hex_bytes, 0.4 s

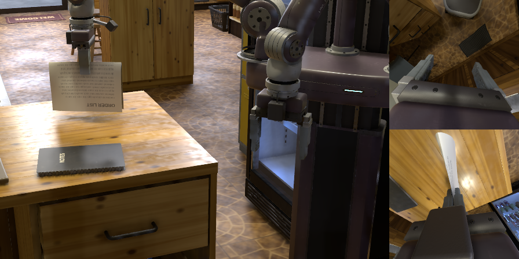R -314 493 1734, 1 100 0, 1 0 100, 6. L 182 515 1208, 0 100 0, 92 0 -40, 94. Camera 1541, 0 36 93, 100 0 0

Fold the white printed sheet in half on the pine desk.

7997787FF87C83F8A9F2C800800800800800800000
